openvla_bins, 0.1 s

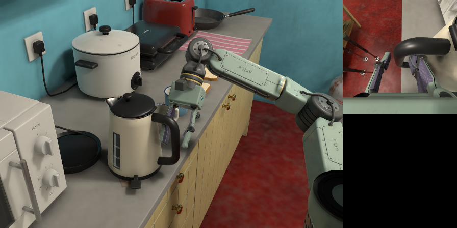R 10 65 922, -27 95 -18, -92 -19 34, 46. Camera 681, 2 -84 -54

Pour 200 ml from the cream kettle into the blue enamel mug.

128 129 128 128 128 128 97
